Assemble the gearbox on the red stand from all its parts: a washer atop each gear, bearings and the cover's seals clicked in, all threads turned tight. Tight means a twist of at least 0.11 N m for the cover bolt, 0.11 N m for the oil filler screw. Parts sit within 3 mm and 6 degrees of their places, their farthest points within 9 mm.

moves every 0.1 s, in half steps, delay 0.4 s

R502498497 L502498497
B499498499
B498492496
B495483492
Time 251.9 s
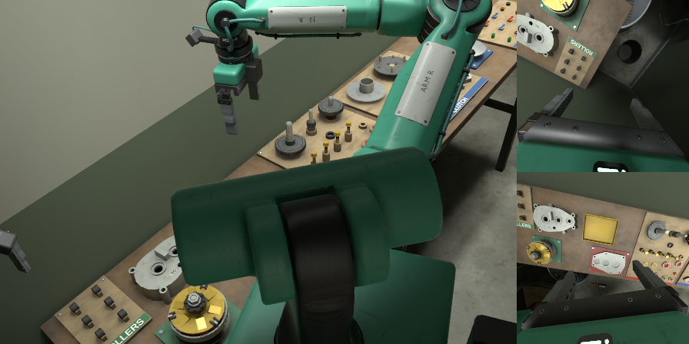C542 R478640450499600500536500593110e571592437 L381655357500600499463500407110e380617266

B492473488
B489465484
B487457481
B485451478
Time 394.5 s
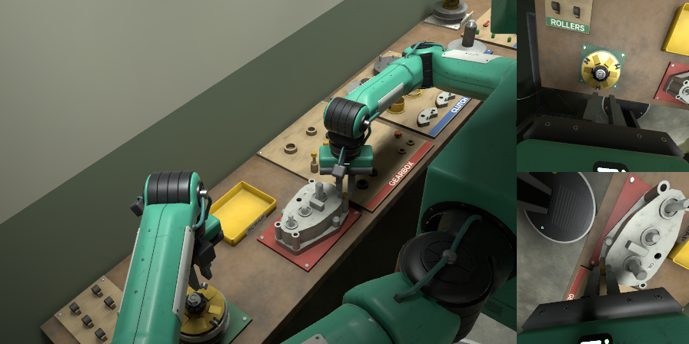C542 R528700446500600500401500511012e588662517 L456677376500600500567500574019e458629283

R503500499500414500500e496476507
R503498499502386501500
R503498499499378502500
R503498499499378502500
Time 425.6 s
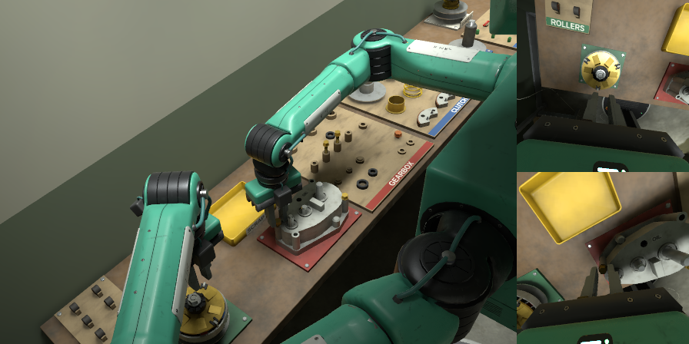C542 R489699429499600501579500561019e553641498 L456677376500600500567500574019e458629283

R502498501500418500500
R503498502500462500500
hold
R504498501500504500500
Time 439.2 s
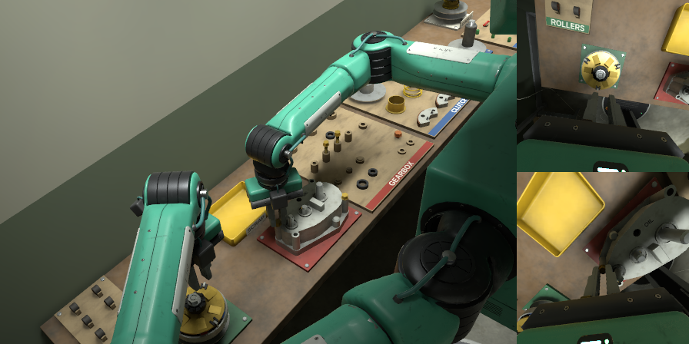C542 R489700429499600500599501515012e554643498 L456677375500600500567500574019e458629283

R503498502500618500500
R504498501500618500500
R504498501500616500500
R504498501500618500500
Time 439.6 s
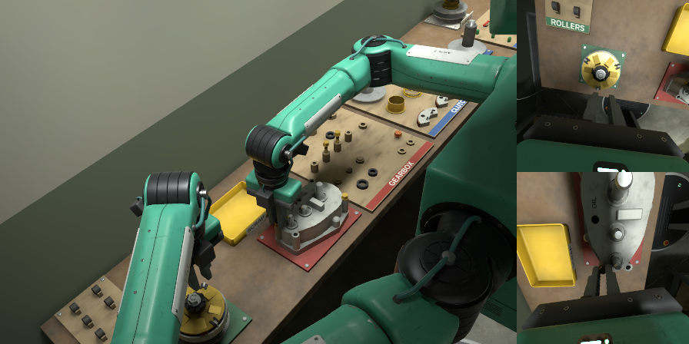C542 R489700429499600500577501436012e554645498 L456677375500600500567500574019e458629283

R504498501500618500500
R503498499500616500500
R503498499500590500500
R503498499500560500500
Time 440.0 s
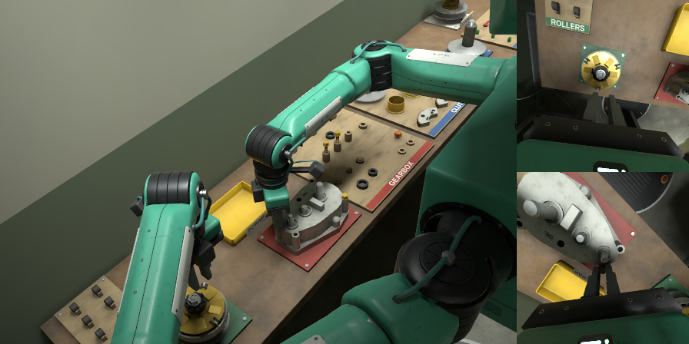C542 R489700429499600500503500400012e554648497 L456677376500600500567500574019e458629283

R503498499500540500500
R503498499500536500500e501516496
R503498499500524500500
R503498499500512500500
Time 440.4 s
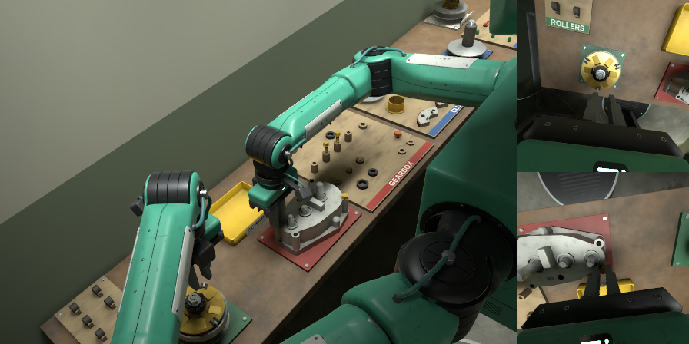C542 R489700430499600500433500426012e554651497 L456677376500600500567500574019e458629283

hold
hold
R503498499500502500510
R503498499500502500507
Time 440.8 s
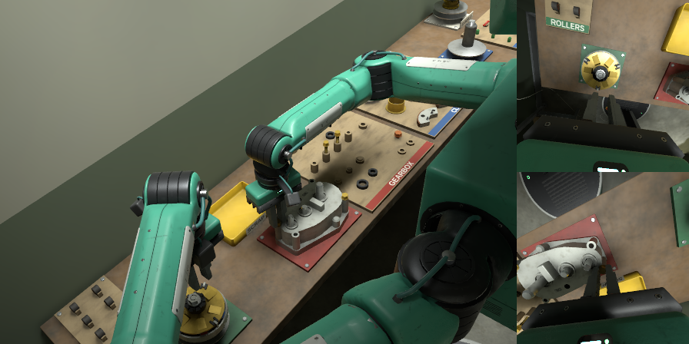C542 R489700430500600501417500444012e555654496 L456677376500600500567500574019e458629283

hold
hold
R502488501
R502462501
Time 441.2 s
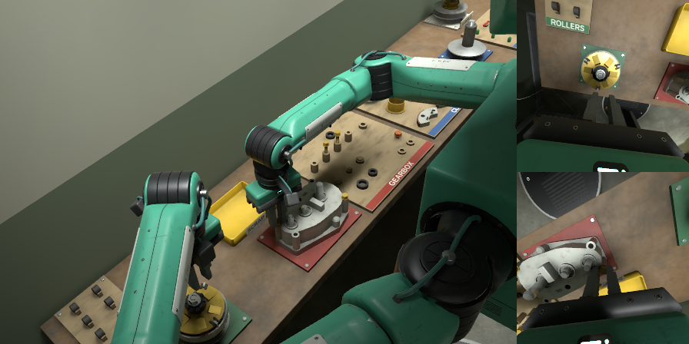C542 R489700429500600501417500445022e554654496 L456677376500600500567500574019e458629283

R509444511499492502500
R523446537499468502500
R536462568500444500500
R545478588500424500500
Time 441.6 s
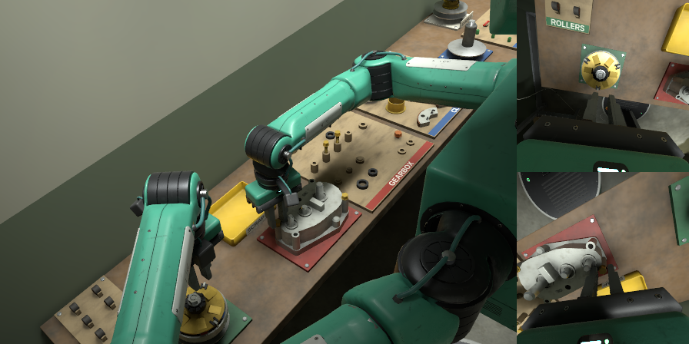C542 R489700429500600501416500445019e554653496 L456677376500600500567500574019e458629283

R549490596500410500510
R550494598500402500500
R549496596501398498500
R549500593501396498500
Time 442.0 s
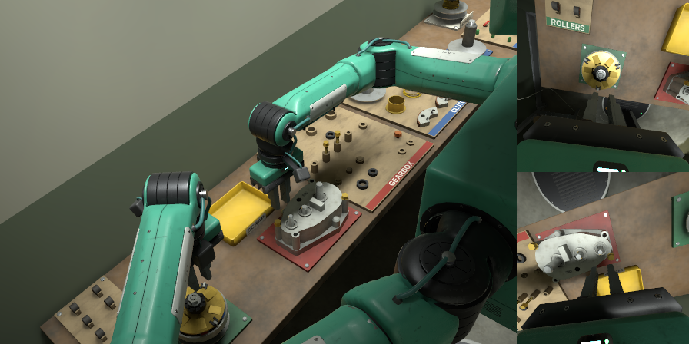C542 R493690437499600500429500429019e559648502 L456677375500600500567500574019e458629283

R547502592500398500500
R547504592500398500500
R549506593500398500500
R549510596500398500500
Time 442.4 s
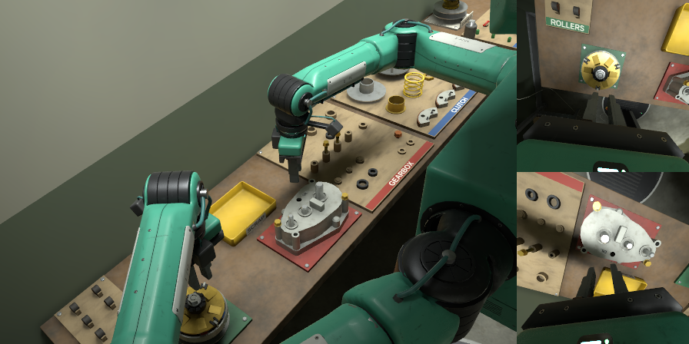C542 R503688457499600500489500401029e575644515 L456677376500600500567500574019e458629283

R548512594500404500500
R545518588500416500500
R538522573500430500500
R529526551500450500500
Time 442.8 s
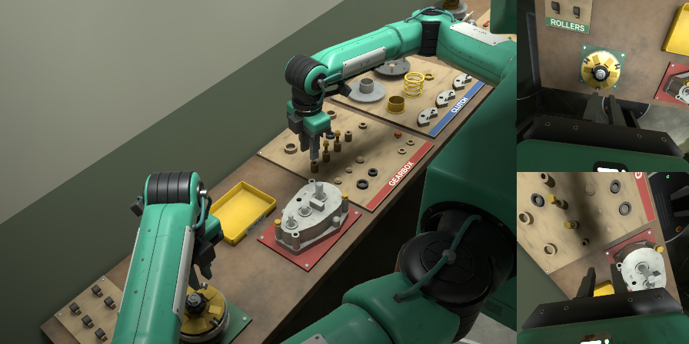C542 R512689476499600500558501419029e593643523 L456677376500600500567500574019e458629283

R517524528502470501500
R507514512
hold
R501498498
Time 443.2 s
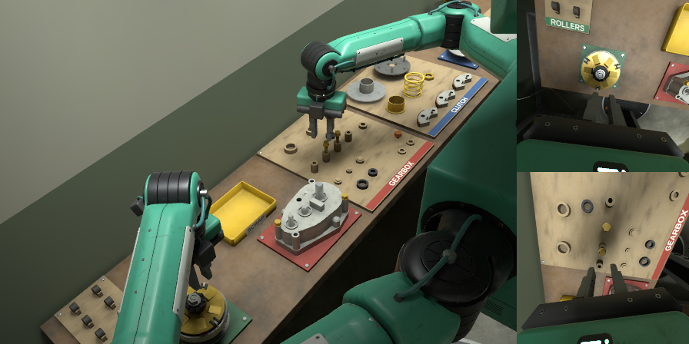C542 R521693494499600500594501467029e609643527 L456677376500600500567500574019e458629283

hold
R503504499
R504516498499500497500
R504526498
